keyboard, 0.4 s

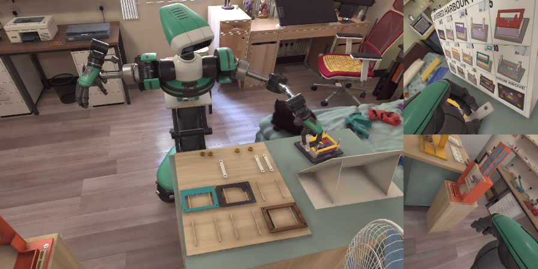R -471 616 940, 0 100 0, -50 0 -86, 96, tips 15 -12 123, 21 106 124, 4 106 125, -13 107 122, -28 104 102. L 487 788 836, -1 100 0, -95 -1 31, 12, tips 15 -34 124, 24 -61 125, 6 -60 125, -10 -43 56, -22 -41 51. Base. Camera 925, 0 66 75, 100 0 0

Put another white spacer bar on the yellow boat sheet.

L> d98 w52 q20 x12
